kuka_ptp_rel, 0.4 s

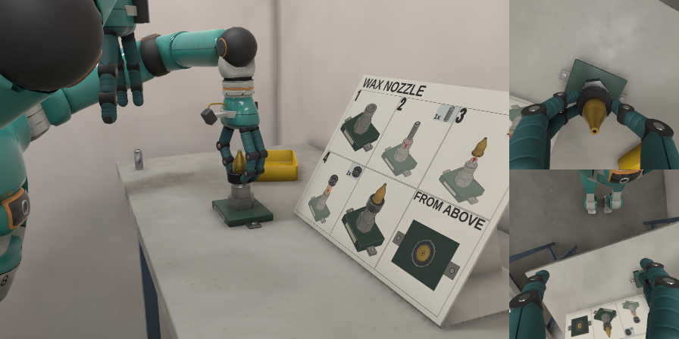R joints 139 57 -52 107 127 -115 4, 361 -89 259, 0 0 -100, 0 100 0, 126, tips 0 -75 146, 12 74 147, -12 74 147. L joints 131 66 -83 96 108 -92 5, 528 155 88, 0 0 -100, -58 82 0, 39, tips 0 30 145, 12 -26 146, -12 -26 146. Torso joints 347. Base. Camera 491 -749 342, 7 96 -27, 100 -8 -2

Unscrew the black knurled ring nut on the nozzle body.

R: PTP_REL {A1 -0.03, A2 0.07, A3 0.03, A4 0.10, A5 0.04, A6 0.03, A7 0.03}
L: PTP_REL {A1 3.48, A2 0.13, A3 -4.92, A4 0.26, A5 1.93, A6 2.64, A7 48.79}
L: GRIP(24.7)
